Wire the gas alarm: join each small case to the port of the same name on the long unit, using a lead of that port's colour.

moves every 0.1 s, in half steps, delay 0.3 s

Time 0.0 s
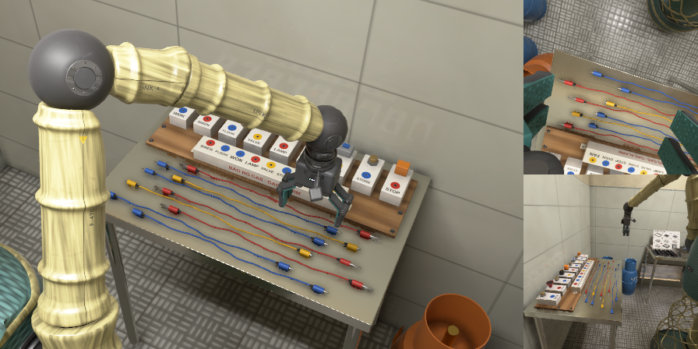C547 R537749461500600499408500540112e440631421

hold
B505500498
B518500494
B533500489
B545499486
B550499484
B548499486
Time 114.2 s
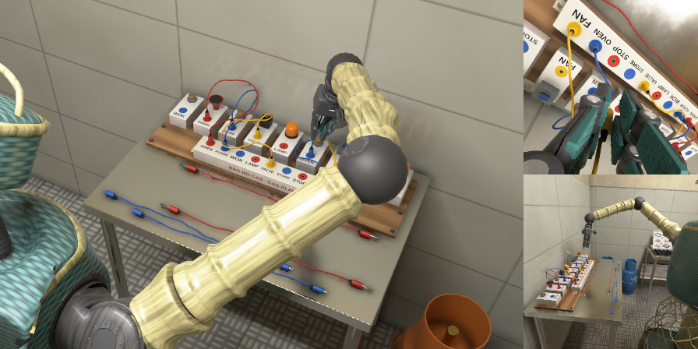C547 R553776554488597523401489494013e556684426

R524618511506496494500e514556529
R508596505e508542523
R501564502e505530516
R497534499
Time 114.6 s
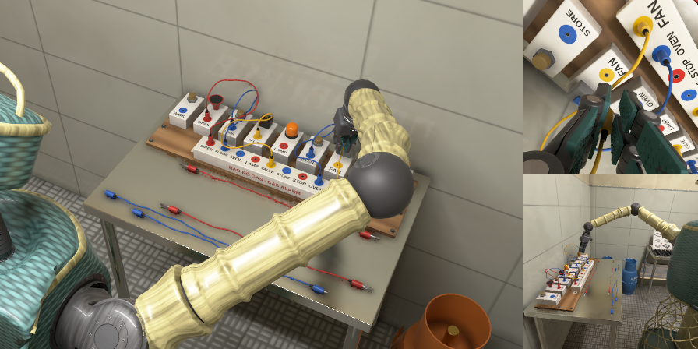C547 R566798560494595531401499483013e560697431

R497512499
hold
hold
hold
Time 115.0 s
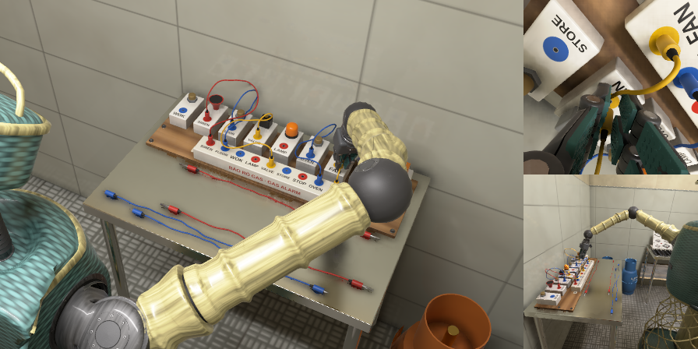C547 R567810560494595532401500483013e561701433

hold
hold
R500504500501500497500
R500508500
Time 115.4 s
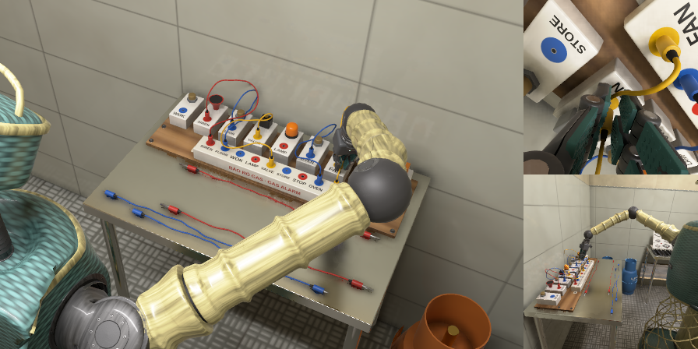C547 R567810560494595532401500483013e561701433

R500512500
R500514500
hold
hold
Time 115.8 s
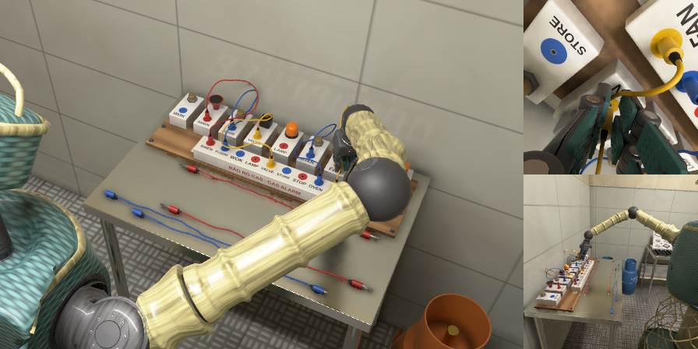C547 R567811560496595532401501483013e561701434

hold
R499516498
R501526497
R501530497
R502532499
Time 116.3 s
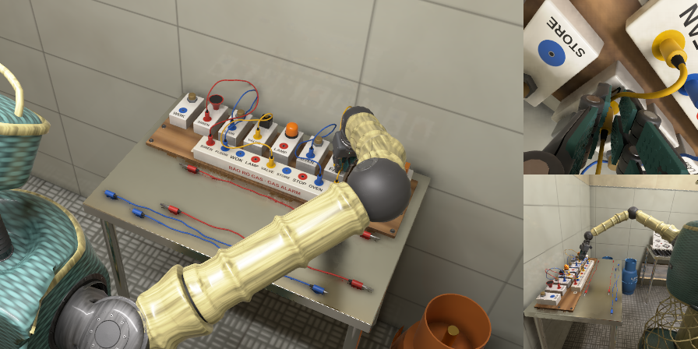C547 R567812560496594533401501483013e561702434

R502528499
R501522497
R500510500
R500498500
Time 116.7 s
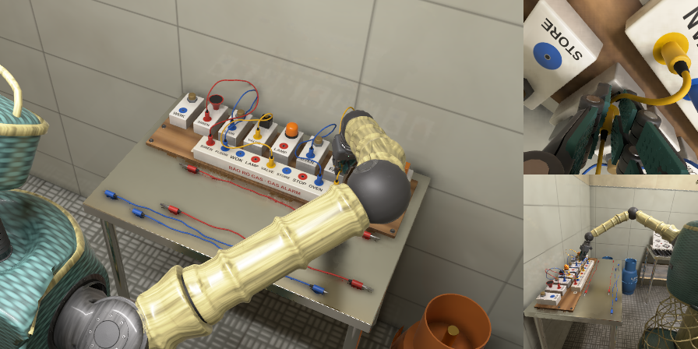C547 R567814560495594535401501483013e562703434

R500496500
hold
hold
R500496500499500498510
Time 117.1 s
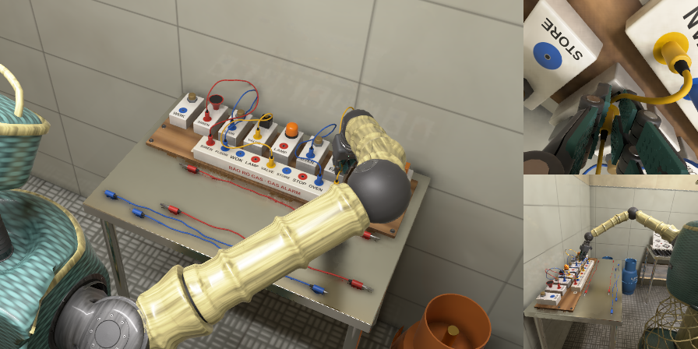C547 R567814560495594533401501483013e561702435

hold
R497498499500500500500
hold
R501492497
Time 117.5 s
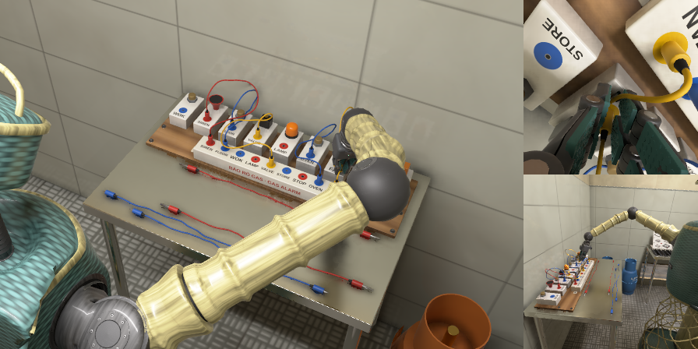C547 R567813560496595532401501483023e561702435

R500476493e504490483
R501448483500500500507e505478468
R500416471e504462452
R500392460496498498500e497444444
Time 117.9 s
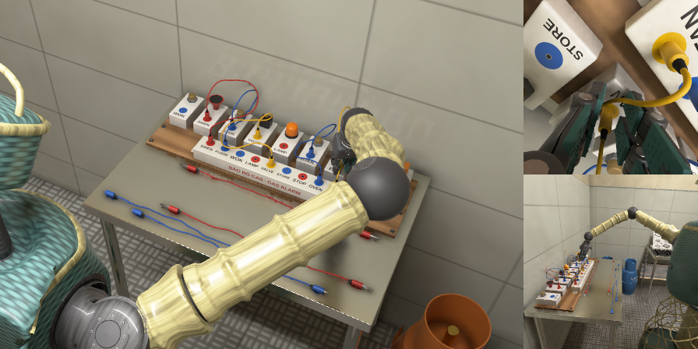C547 R568812560496595532401501483023e561701433

R495380448490494492500e487430447
R484392434479488485500e474422457
R466418415469484477500e462414467
R450452401460478471500e452414486
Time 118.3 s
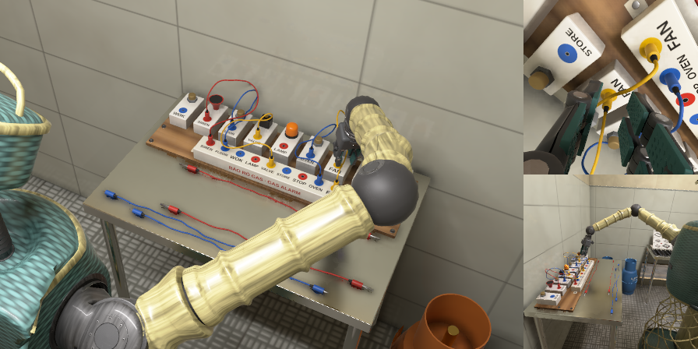C547 R568794552497595531402502482030e560690422

R441480398455476467500e442418506
R437502403451474465500e432424532
R436516408448472464500e423432555
R436524413447472463500e417442571
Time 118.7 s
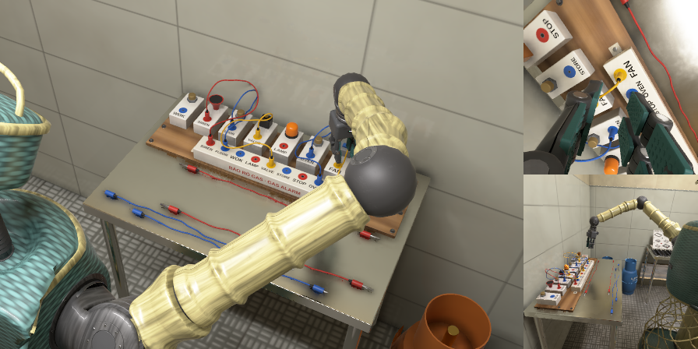C547 R560779534511599509406514468030e551672418

R436526415446472461500e410452582
R434528417447474463500e405462593
R432532418447474463500e401472600
R433540419448474464500e401490612
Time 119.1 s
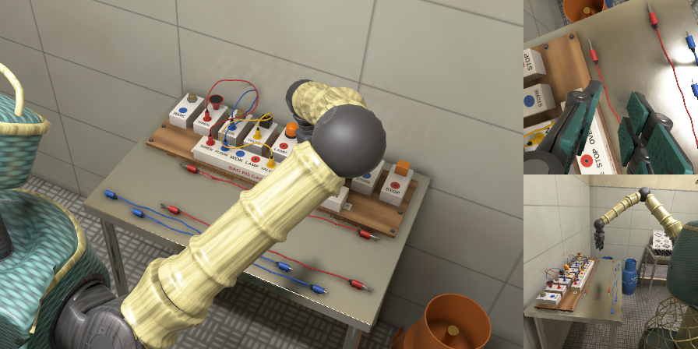C547 R547782514539590480421522443030e535659430

R433554422451474465500e400514625
R440574429454476466500e404544639
R449594443456478469500e413580652
R462608460465482475500e430606646
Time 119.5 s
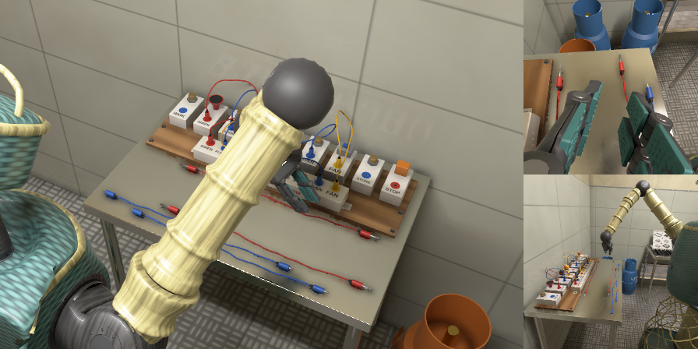C547 R534790496566565462439516422030e514656452

R477610479474486481500e449618624
R486594490483492489500e470602586
R494564494492496495500e490568547
R499534498
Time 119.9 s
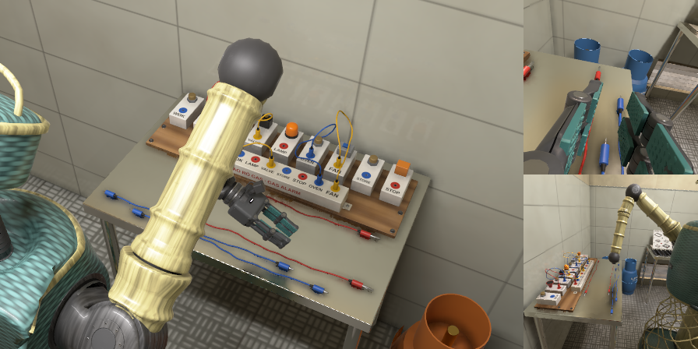C547 R524810485583538459455503411030e499677482

R499512498
hold
hold
hold
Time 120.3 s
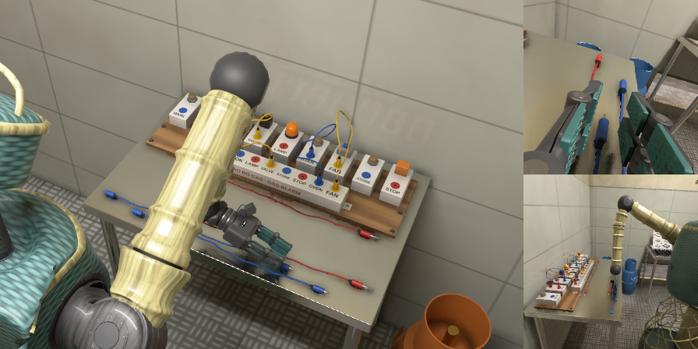C547 R523822484586532459457500410030e497686489

R500502500500500500489
R502506499
R502508499500498500500
R502510499
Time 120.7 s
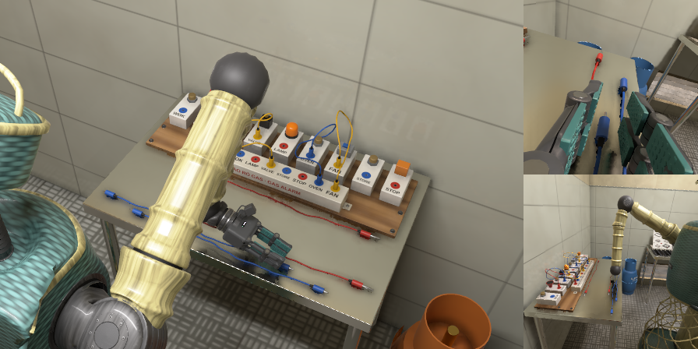C547 R523822484586532460457500410024e497686489

R499512498
R499512498
R500510500
R500510500
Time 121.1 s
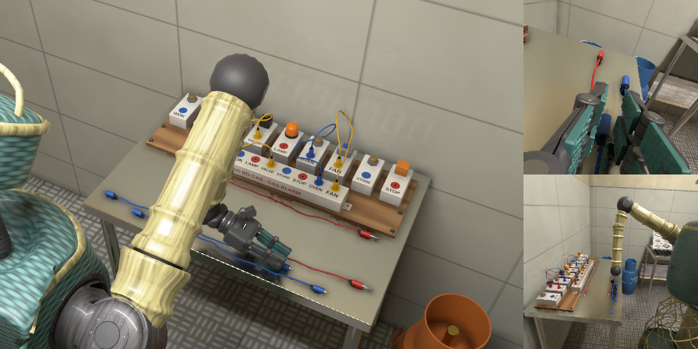C547 R523825484586532460458500409019e497688490

R500510500
R500510500
R500500500
hold
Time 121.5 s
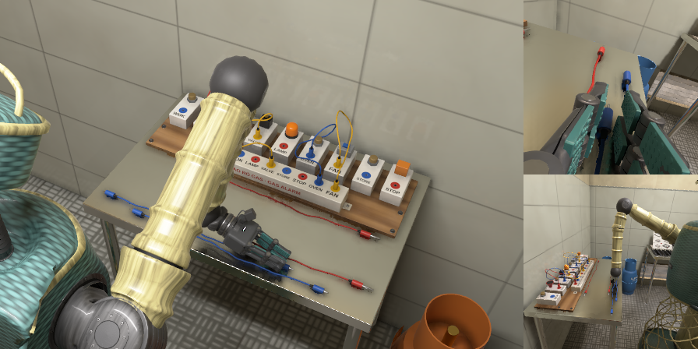C547 R523826484586532460458500409019e497690491

hold
hold
hold
hold
